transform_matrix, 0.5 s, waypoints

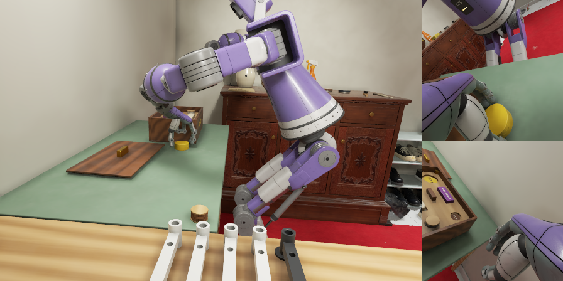R 400 -340 956, 0 1 -100, 88 47 0, 26, tips 15 26 124, 24 67 125, 6 68 125, -10 40 66. L 361 170 785, 0 0 -100, 76 65 0, 64, tips 15 -7 124, 23 -87 126, 6 -87 125, -10 -40 66. Base. Camera 169 1154 1072, 8 -96 -27, -99 -9 4
right matrix: -0.466 0.885 -0.003 0.400 0.885 0.466 0.007 -0.340 0.007 0.001 -1.000 0.956; gripper: 0.026; thumb: 0.015 0.026 0.124; index: 0.024 0.067 0.125; middle: 0.006 0.068 0.125; ring: -0.010 0.040 0.066
left matrix: -0.651 0.759 -0.001 0.361 0.759 0.651 0.003 0.170 0.002 0.001 -1.000 0.785; gripper: 0.064; thumb: 0.015 -0.007 0.124; index: 0.023 -0.087 0.126; middle: 0.006 -0.087 0.125; ring: -0.010 -0.040 0.066
base: 0.000 0.000 0.000

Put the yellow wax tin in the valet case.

right matrix: -0.475 0.880 -0.004 0.400 0.880 0.475 0.010 -0.340 0.010 0.001 -1.000 0.956; thumb: 0.015 0.026 0.125; index: 0.024 0.067 0.126; middle: 0.006 0.068 0.126
left matrix: -0.655 0.755 -0.001 0.361 0.755 0.655 0.002 0.170 0.002 0.001 -1.000 0.785; gripper: 0.049; thumb: 0.015 -0.015 0.124; index: 0.023 -0.079 0.126; middle: 0.006 -0.078 0.125
